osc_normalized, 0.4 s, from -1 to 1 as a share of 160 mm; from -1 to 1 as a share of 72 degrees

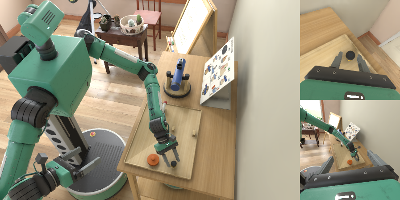R 370 -374 406, 45 84 -30, 87 -34 35, 110. L 656 -162 45, 48 -51 -71, -72 -69 0, 48. Base. Camera 690 -663 1100, -18 63 -75, 97 23 -4

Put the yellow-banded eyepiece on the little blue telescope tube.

[0.000, 0.000, 0.000, 0.000, 0.000, 0.000, -1.00, 0.015, -0.015, -0.022, 0.000, 0.000, 0.000, 0.12, 0.000, 0.000, 0.000]
